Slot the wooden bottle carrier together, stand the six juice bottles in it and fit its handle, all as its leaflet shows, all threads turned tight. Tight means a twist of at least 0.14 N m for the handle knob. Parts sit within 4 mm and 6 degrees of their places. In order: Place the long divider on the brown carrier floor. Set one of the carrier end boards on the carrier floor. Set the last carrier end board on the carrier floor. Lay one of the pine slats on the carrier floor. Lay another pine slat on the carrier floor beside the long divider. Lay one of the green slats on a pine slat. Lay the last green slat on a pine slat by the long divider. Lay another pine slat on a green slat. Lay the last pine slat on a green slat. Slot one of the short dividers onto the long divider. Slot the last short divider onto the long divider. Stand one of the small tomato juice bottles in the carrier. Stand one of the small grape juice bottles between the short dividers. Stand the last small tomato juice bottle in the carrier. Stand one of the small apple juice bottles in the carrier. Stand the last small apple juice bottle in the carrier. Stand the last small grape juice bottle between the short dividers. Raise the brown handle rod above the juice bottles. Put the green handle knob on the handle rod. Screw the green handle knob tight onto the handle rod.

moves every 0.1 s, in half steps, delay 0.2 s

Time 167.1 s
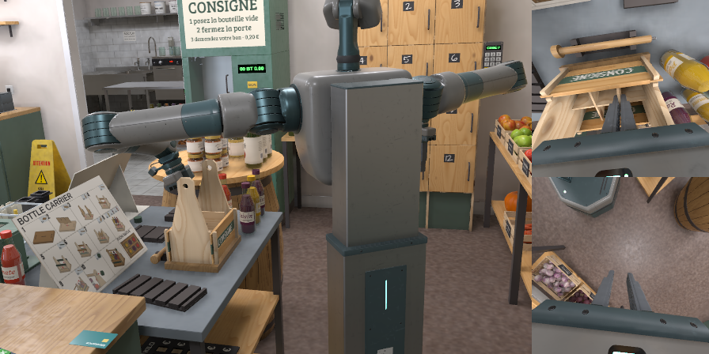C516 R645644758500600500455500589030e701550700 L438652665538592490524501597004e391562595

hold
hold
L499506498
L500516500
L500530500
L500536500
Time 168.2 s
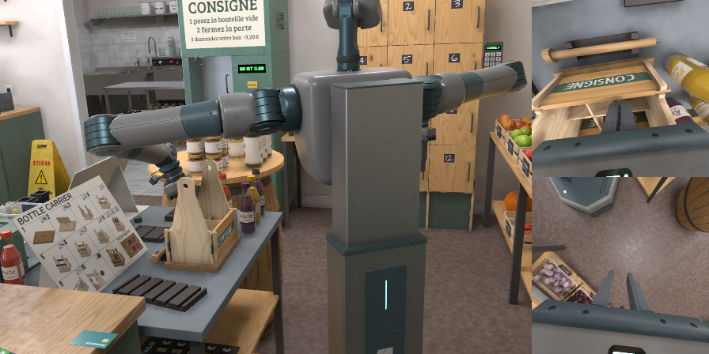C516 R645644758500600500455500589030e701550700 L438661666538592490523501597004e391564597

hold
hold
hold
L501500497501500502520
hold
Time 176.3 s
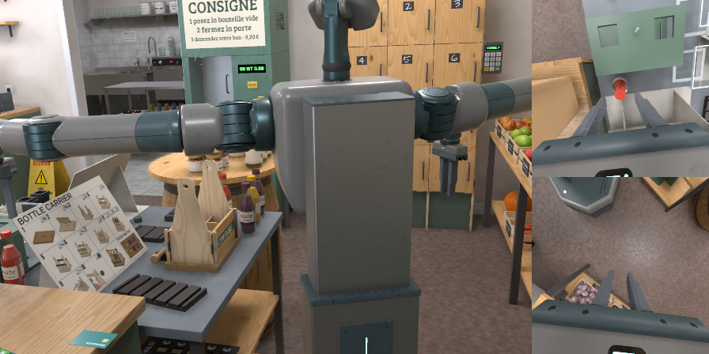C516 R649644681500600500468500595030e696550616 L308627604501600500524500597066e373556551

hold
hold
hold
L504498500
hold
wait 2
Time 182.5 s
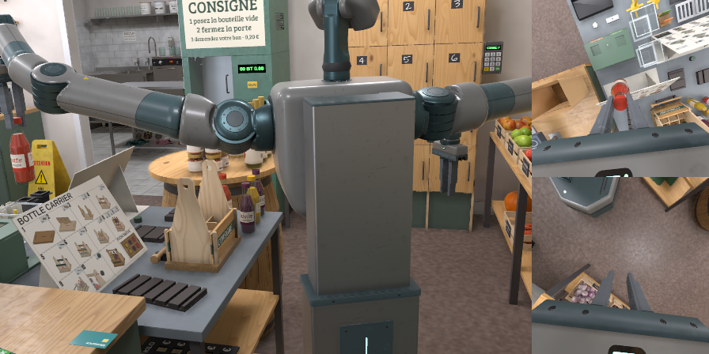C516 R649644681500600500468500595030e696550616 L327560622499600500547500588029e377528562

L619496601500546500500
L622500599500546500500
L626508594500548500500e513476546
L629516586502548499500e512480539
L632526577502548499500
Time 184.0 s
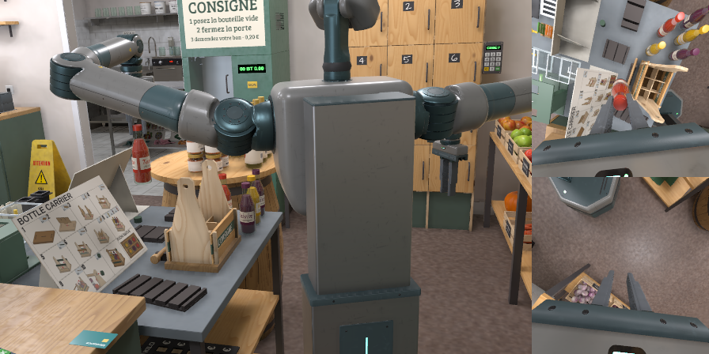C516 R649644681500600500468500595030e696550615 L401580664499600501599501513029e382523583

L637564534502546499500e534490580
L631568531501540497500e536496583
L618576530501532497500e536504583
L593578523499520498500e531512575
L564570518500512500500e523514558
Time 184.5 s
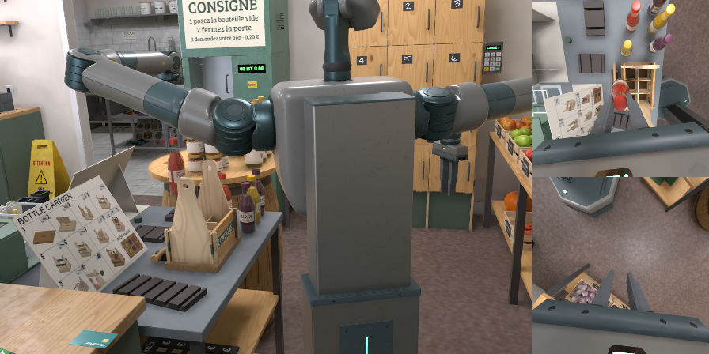C516 R649645681500600500468500595030e696550615 L427594671499600501599501483029e388521597

L537552508e515512537
L518528503502502499500
hold
hold
hold
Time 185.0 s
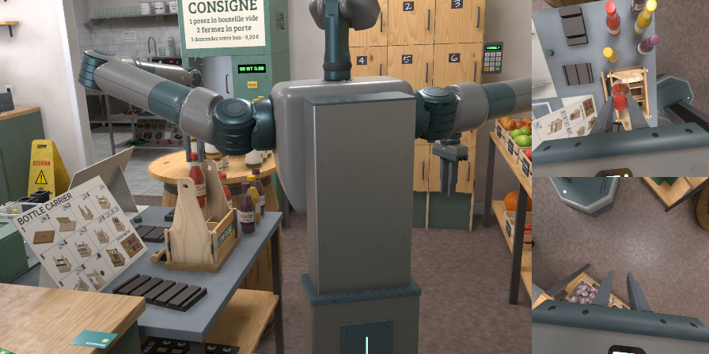C516 R649645681500600500468500595030e696550615 L438605674499600500597501477029e391523604

hold
hold
hold
L498496497
hold
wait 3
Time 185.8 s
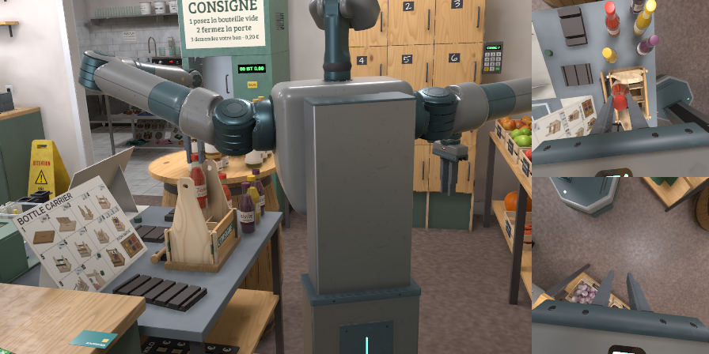C516 R649645681500600500468500595030e696550615 L438606674500600501597500477029e391523604

hold
L497498499
L498506501499500498500
L498524501
L500546500
L499562498
L498570497
L498572497
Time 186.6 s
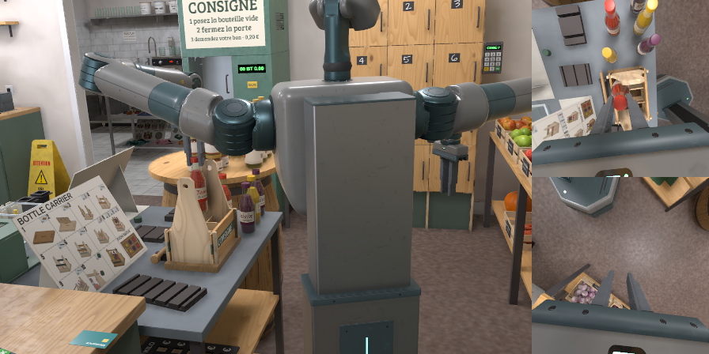C516 R649645681500600500468500595030e696550615 L437610675501600500597500477029e390526605

L500572496
L501572497
L501570497e500548519
L501562497
L501550497
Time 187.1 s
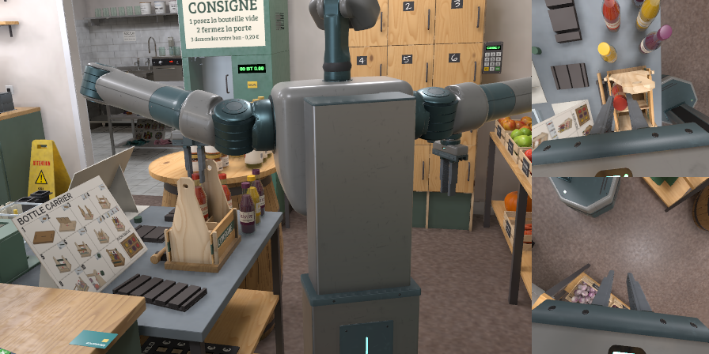C516 R649644681500600500468500595030e696550615 L437625675501600500597500477029e390534608

L499532498
hold
hold
hold
L501498497500500500519
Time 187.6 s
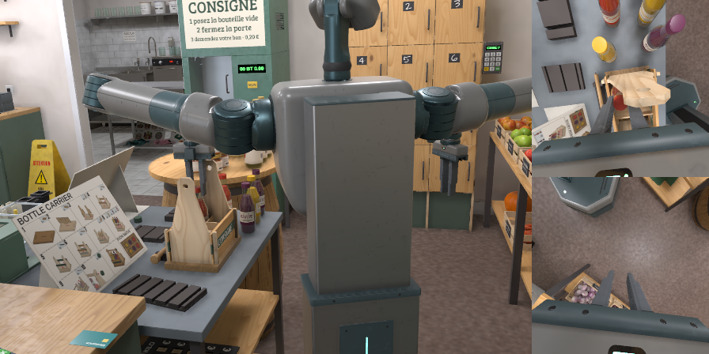C516 R649644681500600500468500595030e696550615 L437634675501600500597499477029e390538609

hold
hold
hold
L498500497
hold
hold
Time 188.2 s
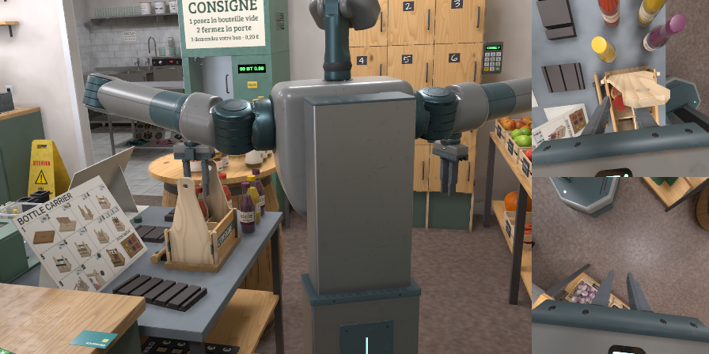C516 R649645681500600500468500595030e696550615 L437634675501600500597499477048e390538609

hold
L499486498
L499470498
L499450498
L493438497
L474430495
L448430491
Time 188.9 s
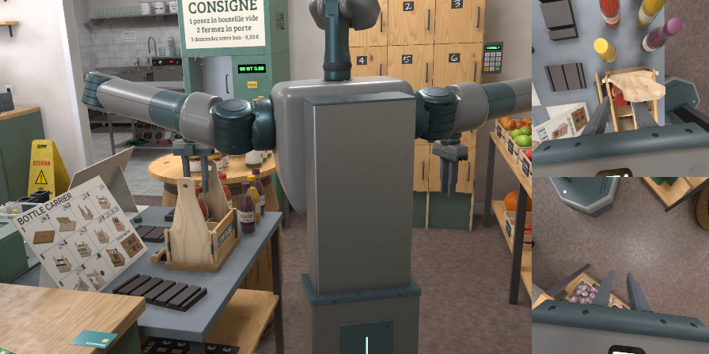C516 R649645681500600500468500595030e696550615 L437628674501600500597499477048e389536608

L422452486
L407480486e475502450
L410510486
L426526489
L451524492
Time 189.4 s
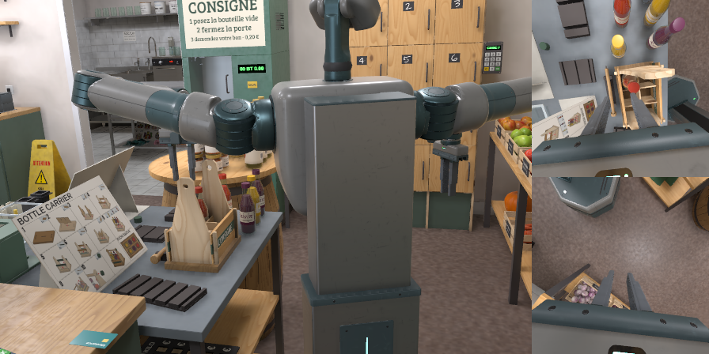C516 R649644681500600500468500595030e696550615 L424621673501600500597499477048e385535598

hold
hold
L498500497
hold
hold
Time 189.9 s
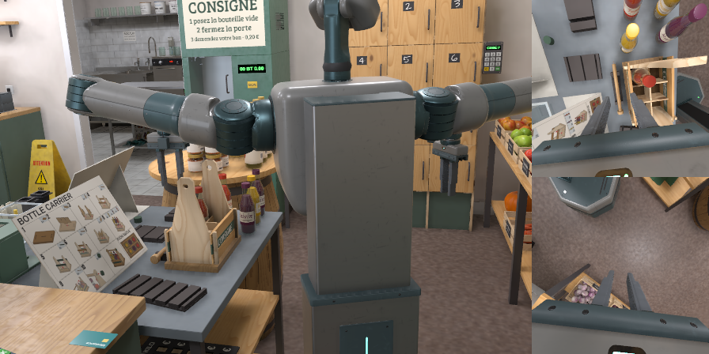C516 R649645681500600500468500595030e696550615 L417624672501600500597499477048e383537596

hold
B502497505
B506490515
B511483527
B516476537
B520470546
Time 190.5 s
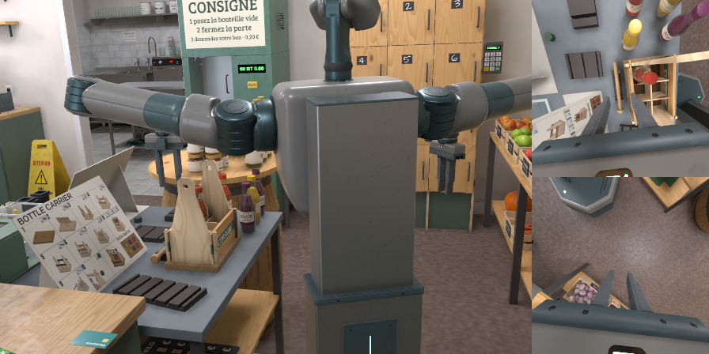C516 R646644688500600500465500594030e696550624 L415624669501600500598499481048e385537592

B524465555
B528460563
B531456570
B533453576
B535451580
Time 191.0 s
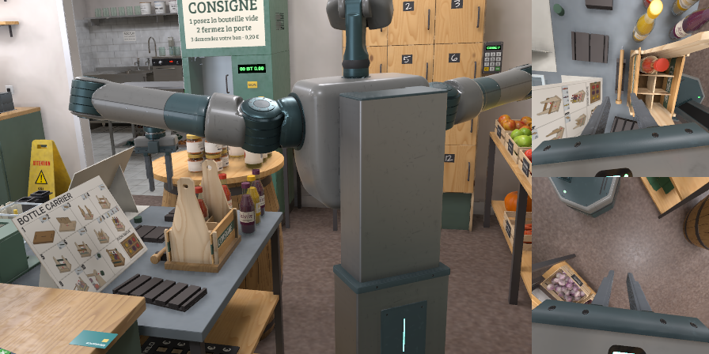C516 R631644723500600500446500584030e693550671 L409624657501600500600499501048e395537575

B537450582
B538449582
B537449582
B535451580
B533454576
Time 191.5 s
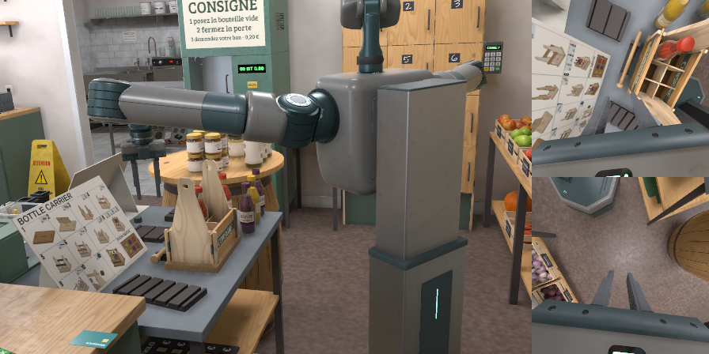C516 R597645765500600500424500565030e671550733 L404624637501600500595499531048e414537554

B531457570
B528460563
B524465556
B520470547
B516477537
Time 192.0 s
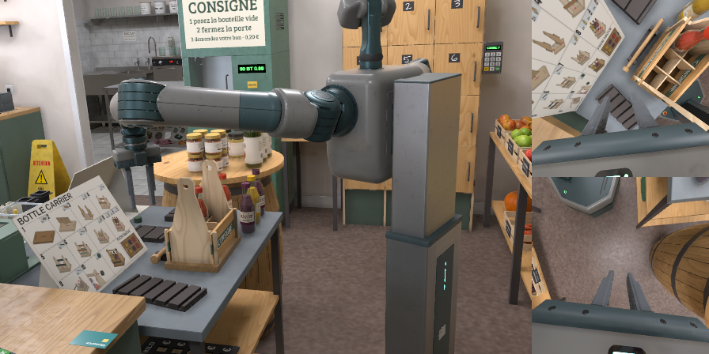C516 R560645791500600500410500544030e640550779 L404624619500600500585499553048e435537541

B511483526
B506490515
hold
hold
hold
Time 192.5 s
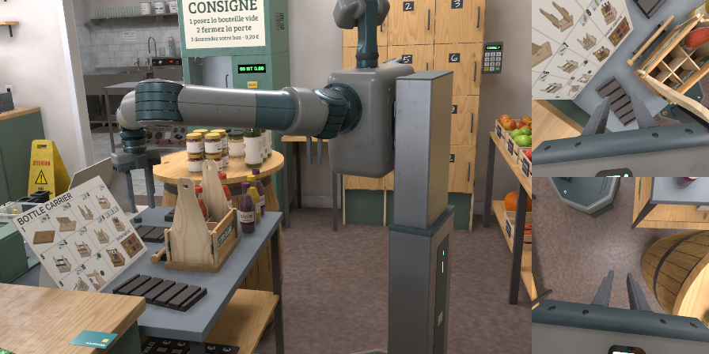C516 R546645798500600500407500536030e627550792 L406624614500600500580499560048e443537538

hold
hold
hold
hold
hold
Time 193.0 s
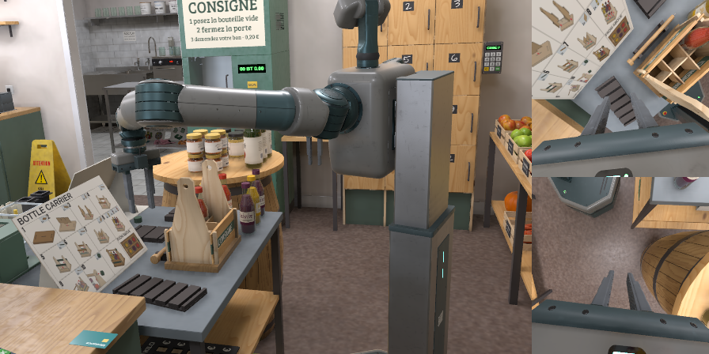C516 R546645798500600500407500536030e627550792 L405624613500600500580499560048e442537538

hold
hold
L509488523500506500518
L519478551500514500500
L531462586500524500500
L538454610500530500500
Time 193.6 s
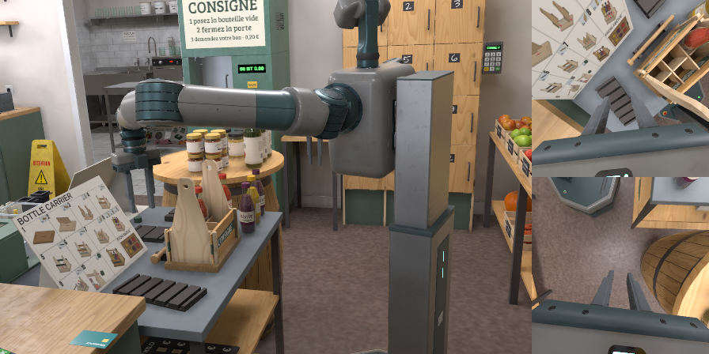C516 R546644797500600500407500536030e627550792 L406623615500600500581499559064e441537540

L544448625500534500500e470458602
L548444630500536500500
L547444633500536500500
L547444633500536500500
L547444633500536500500
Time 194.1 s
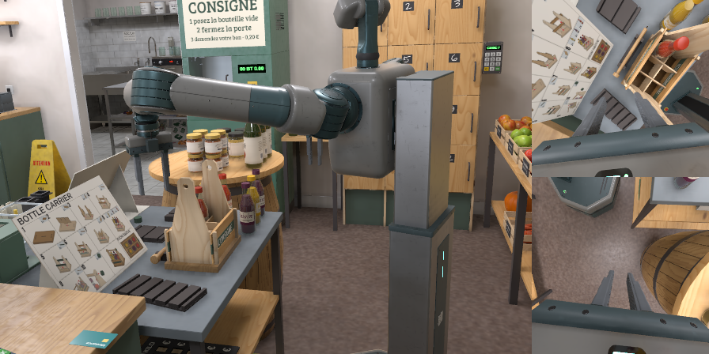C516 R546645798500600500407500536030e627550792 L413614637500600500591500541066e436529559

L547444633502536499500e491464622
L549444632502538499500
L549446632503538501500
L555454630501538502500
L560464632501538502500
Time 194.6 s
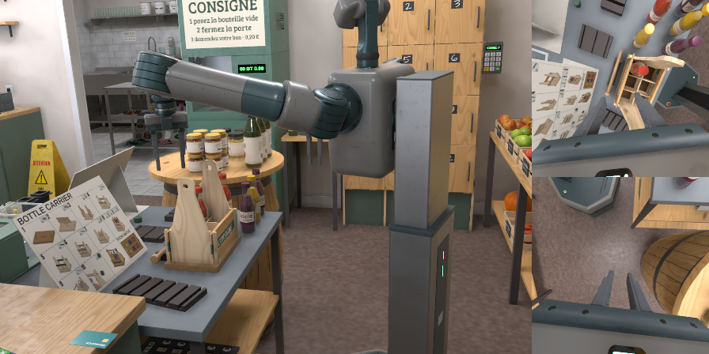C516 R546645798500600500407500536030e627550792 L422603664501600500599499517066e434522583

L570480628500538500500e515490631
L578494626502540499500e519496629
L584510620502540499500
L591524613502538499500
L594536607503538501500
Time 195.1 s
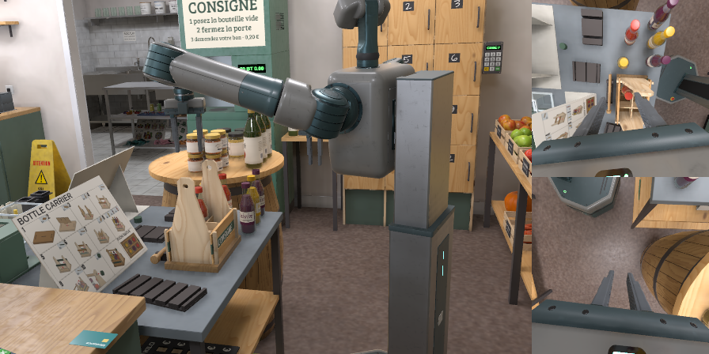C516 R546645798500600500407500536030e627550792 L434598690500600499600500490066e437520607

L598546602503536501500
L600550601503536501500
L601552598500536500500
L601552598500536500500e548536618
L601552598500538500500
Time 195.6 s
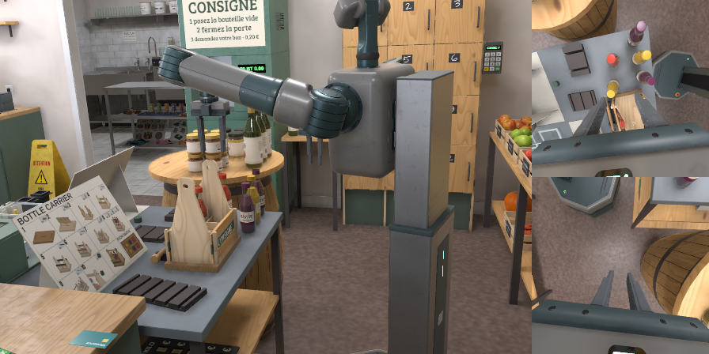C516 R546645798500600500407500536030e627550792 L453606711500600500594500466066e443525630

L601550598503538501500
L601552598503536501500
L601550598503536501500
L596552594502534499500
L574552572502528499500
